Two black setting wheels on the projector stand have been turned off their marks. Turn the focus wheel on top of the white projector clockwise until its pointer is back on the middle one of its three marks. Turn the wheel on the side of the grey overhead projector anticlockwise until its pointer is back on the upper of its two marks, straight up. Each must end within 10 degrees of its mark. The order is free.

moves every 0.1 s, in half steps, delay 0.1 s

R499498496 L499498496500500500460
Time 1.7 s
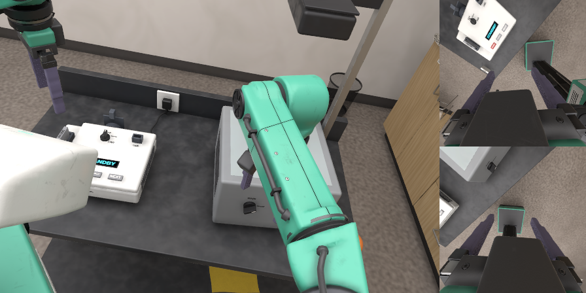C543 R538626345500600500562500422080e537578271 L435606380500600500562500422080e380568336

L499510506502498500500
L501528524504496499500
L501548543507492496500
L501564555509490496500
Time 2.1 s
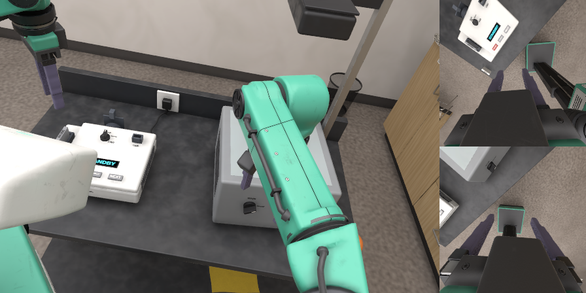C543 R538626345500600500562500422080e537578271 L436610384501600502564501423040e380569337

L501572561509486494500
L501574563509484492500
L501574563509482492500
L501574563507480492500
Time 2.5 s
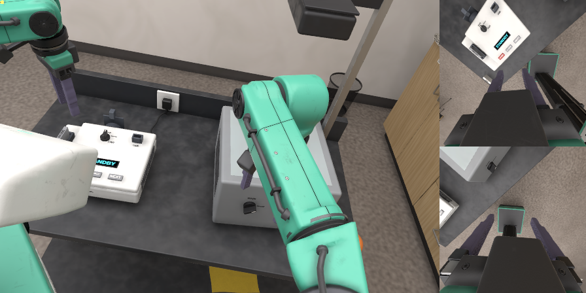C543 R538626345500600500562500422080e537578271 L436625398505600507572501430040e380572341

L501574565507478492500
L501574565504478491500
L501574563505474493500e518512539
L501572563505472493500
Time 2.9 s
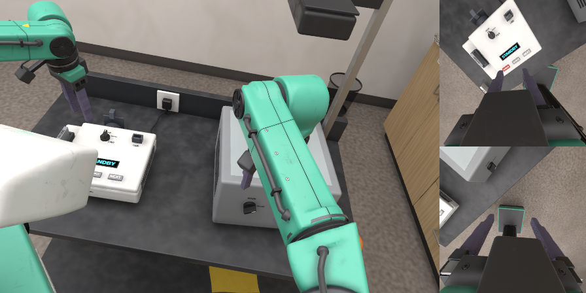C543 R538626345500600500562500422080e538577271 L436642412509599510582498442040e382575348

L501572563505470495500
L499574564504468497500
L497574566504466499500
L499572566504464499500
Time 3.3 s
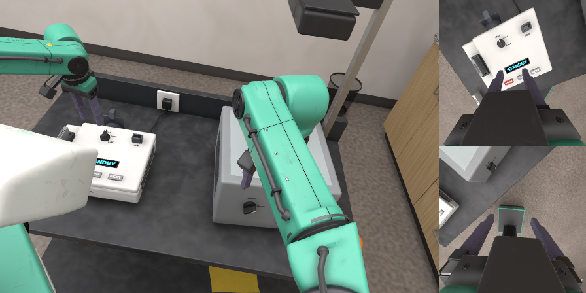C543 R538626345500600500562500422080e538577271 L436658426509599513592496462040e386581358

L498566560504466501500
L497558552505470505500
L496546540505474505500
L498534527505480503500
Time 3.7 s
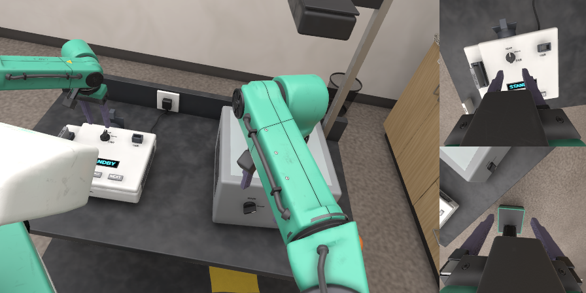C543 R538626345500600500562500422080e538577271 L436672438504599515599498484040e392594368

L499518516505488503500
L499506506
hold
hold
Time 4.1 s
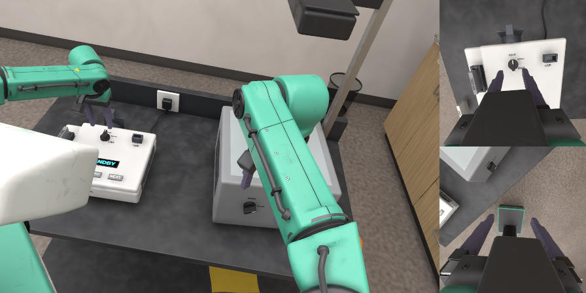C543 R538626345500600500562500422080e538577271 L436676442501598517600500492040e394603370

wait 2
L499496496
L499494494
hold
L499498494
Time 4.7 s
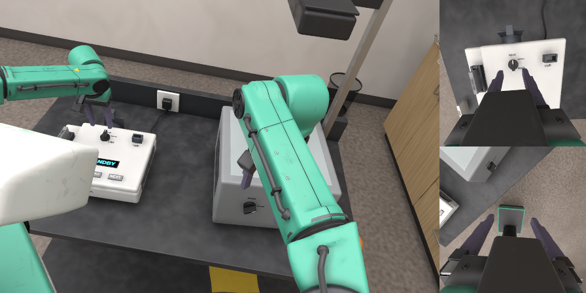C543 R538626345500600500562500422080e538577271 L436675442501598518600500492040e394602370

hold
hold
L500516500
L501536504
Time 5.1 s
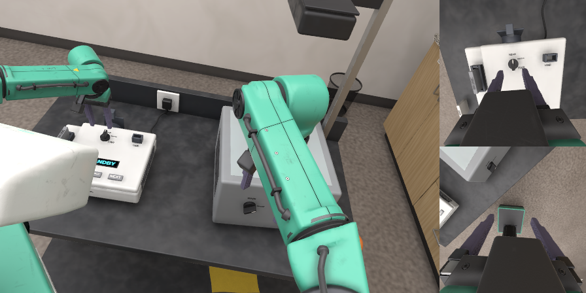C543 R538626345500600500562500422080e538577271 L436675441501598518600500492040e394602370

L501542506
L501538506500498500500
L501528504
L500520502
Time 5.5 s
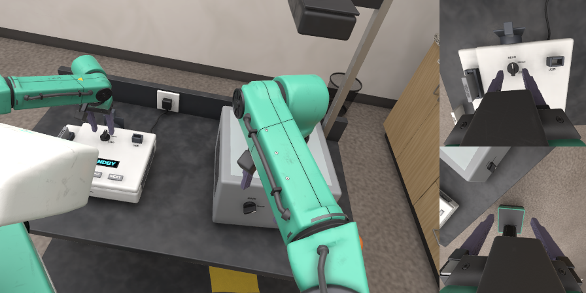C543 R538626345500600500562500422080e538577271 L436684443501599517600500492040e396609371

L498512498
L499506496
hold
L500498498
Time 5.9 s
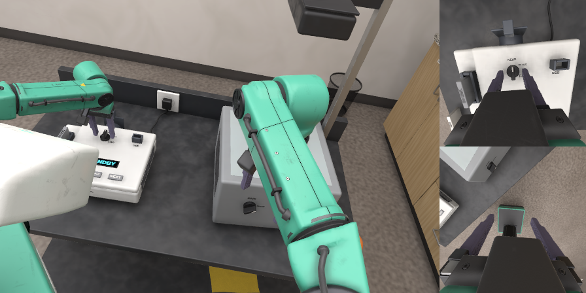C543 R538626345500600500562500422080e538577271 L436687444501599517600500492040e397612371

L500496498500500500460
hold
L499498496
hold
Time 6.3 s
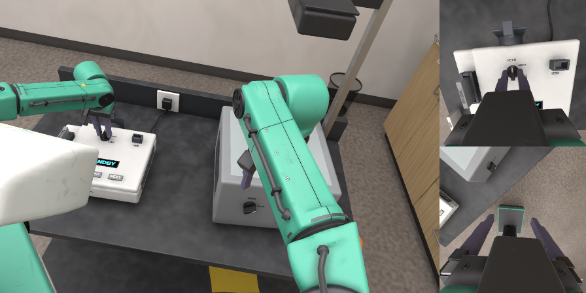C543 R538626345500600500562500422080e538577271 L437687444501599517600500492009e397612371

hold
hold
L499498496500510500500
L499498496500522500500
L499498496500532500500
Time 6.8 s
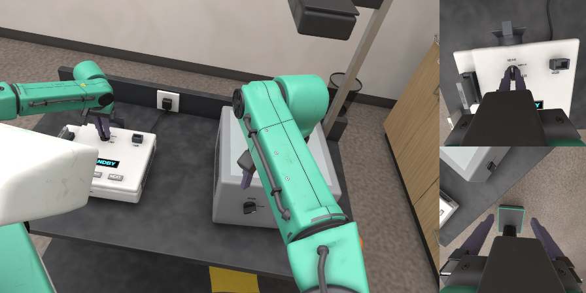C543 R538626345500600500562500422080e538577271 L436687444502599517599500489009e397612371

L499498496500536500500
L499498496500538500500
L499498496500538500500
L499498496500540500500
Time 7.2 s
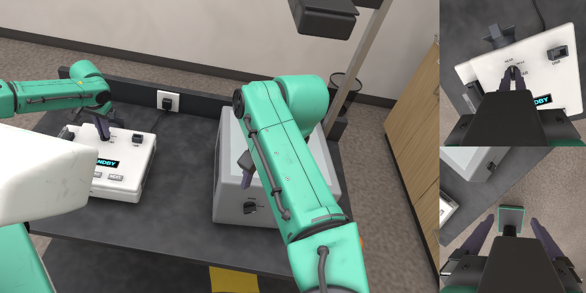C543 R538626345500600500562500422080e538577271 L437687444506599516593500464009e396611371

L499498496500540500500
L499498496500538500500
L499498496500538500500
L499498496500538500500
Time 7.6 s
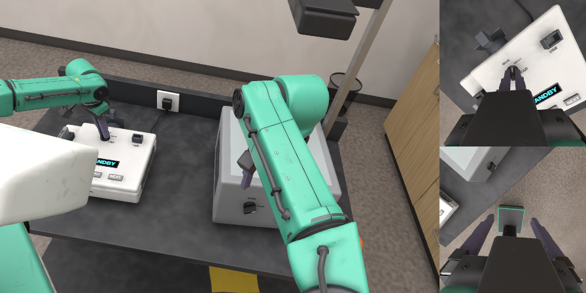C543 R538626345500600500562500422080e538577271 L437687444510599514579500439009e396610371

L499498496500538500500
L499498496500538500500
L499498496500536500500
L499498496500532500500
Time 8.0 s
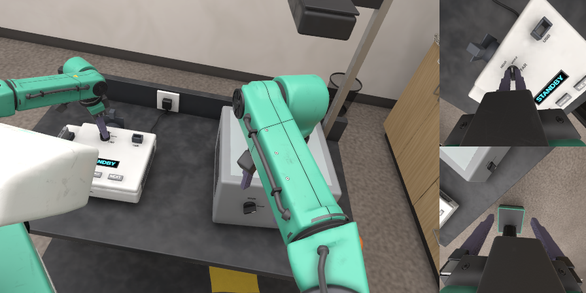C543 R538626345500600500562500422080e538577271 L437687444514599510559500419009e397612371

L499498496500524500500
L499498496500514500500
hold
hold
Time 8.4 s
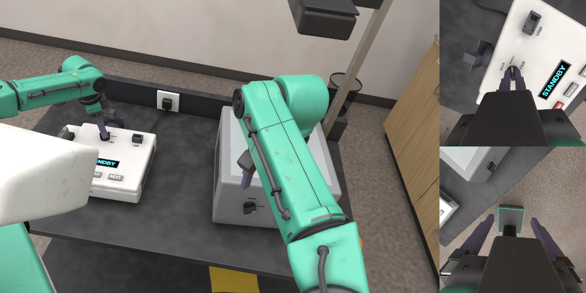C543 R538626345500600500562500422080e538577271 L437687444515599508543500410009e398613372

L499498496500500500515
hold
hold
L499498496
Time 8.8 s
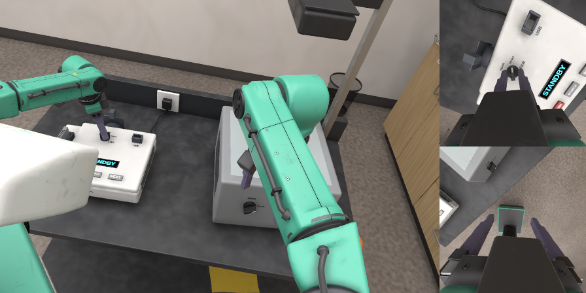C543 R538626345500600500562500422080e538577271 L437688444515599507542500409024e398614372

L499494496500498500540
L494468493500498500540
L490438492500500500526
L485412489
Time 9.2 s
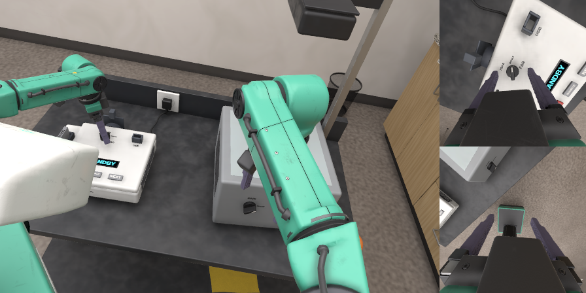C543 R538626345500600500562500422080e538577271 L436685444515599507543500410064e397612372

L483396487
L483398487
L487412488
L492448491
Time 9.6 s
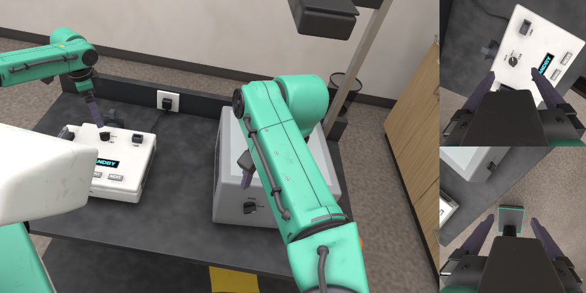C543 R538626345500600500562500422080e538577271 L433666442515599508543501410080e393599369

L497480495
hold
hold
hold
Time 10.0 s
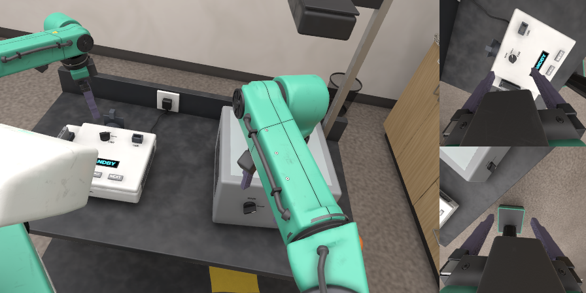C543 R538626345500600500562500422080e538577271 L432659442515599507543500410080e392597369

hold
hold
L499498494
hold
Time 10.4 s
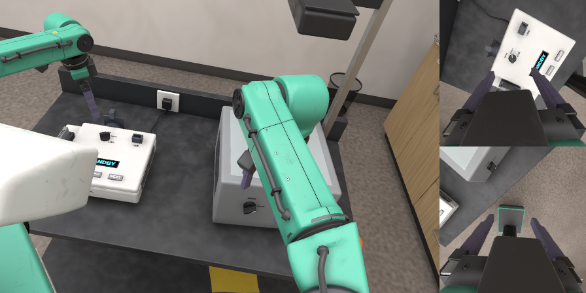C543 R538626345500600500562500422080e538577271 L432659442515599507543500410080e392597369

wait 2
R498500498
R494504501503496504500
R486512509506490509500
R473520518509484514500e508528511
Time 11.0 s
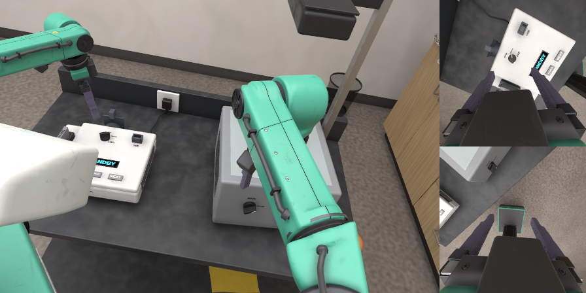C543 R538627346499600501563501422080e538578271 L432659441515599507543500410080e392596369

R463526528512478520500e509540514
R454530534517472525500e512550516
R445532540525470530500e515560511
R442532545529470533500e513570512
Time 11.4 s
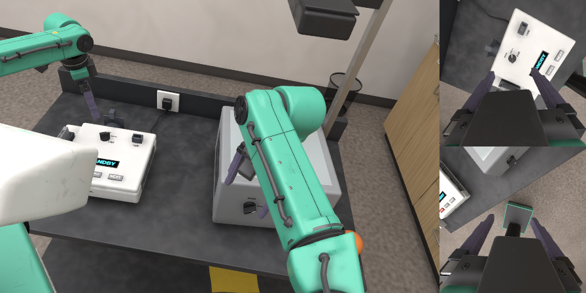C543 R531632352484598508573517434080e540585273 L432659441515599507543500410080e392596369

R442528547534470538500e510582508
R445522548541472540500e508592507
R455518548547478539500e504596497
R469516547551484538500e496600493
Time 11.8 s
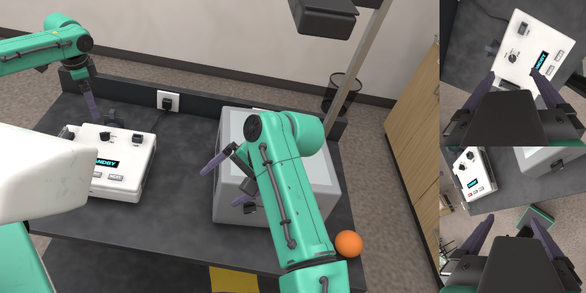C543 R518638363456586524576550459080e542602275 L432659441515599507543500410080e392597369

R487514544553492538500e489602488
R508518537554502534500e482606481
R531522530551512530500e476600474
R549534520548520525500e471594469
